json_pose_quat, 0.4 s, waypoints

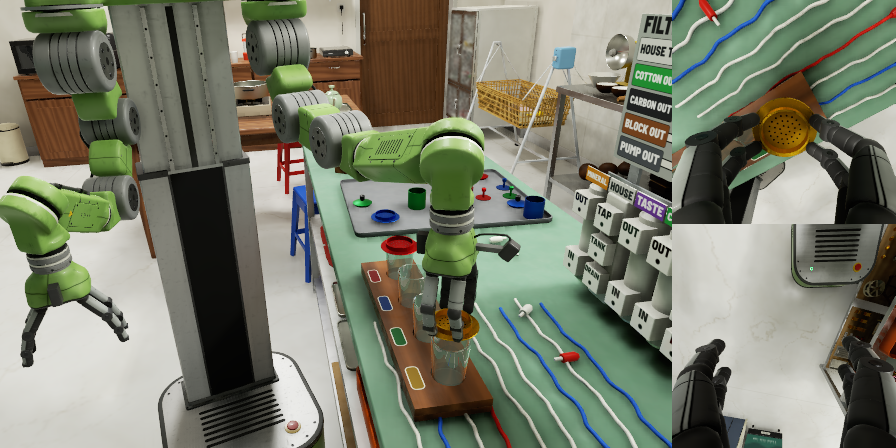R 357 -287 58, 0 0 -100, 0 100 0, 126, tips 18 -74 147, 18 74 147, -18 74 147, -18 -74 147. L 667 258 134, 4 3 -100, 66 -75 0, 54, tips 19 35 146, 18 -35 146, -18 -34 146, -18 35 146. Base. Camera 1167 -124 579, -84 34 -42, 39 92 -4
{"right": {"position": [0.357, -0.287, 0.058], "rotation": [0.000, 0.000, 1.000, 0.000], "gripper": 0.126, "thumb": [0.018, -0.074, 0.147], "index": [0.018, 0.074, 0.147], "middle": [-0.018, 0.074, 0.147], "ring": [-0.018, -0.074, 0.147]}, "left": {"position": [0.667, 0.258, 0.134], "rotation": [0.010, -0.936, -0.351, -0.023], "gripper": 0.054, "thumb": [0.019, 0.035, 0.146], "index": [0.018, -0.035, 0.146], "middle": [-0.018, -0.034, 0.146], "ring": [-0.018, 0.035, 0.146]}, "base": [0.000, 0.000, 0.000]}

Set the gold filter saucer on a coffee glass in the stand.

{"right": {"position": [0.358, -0.287, 0.058]}, "left": {"position": [0.670, 0.256, 0.123], "rotation": [0.009, -0.936, -0.351, -0.023], "gripper": 0.039, "thumb": [0.018, 0.023, 0.144], "index": [0.018, -0.015, 0.142], "middle": [-0.018, -0.016, 0.143], "ring": [-0.018, 0.016, 0.142]}}
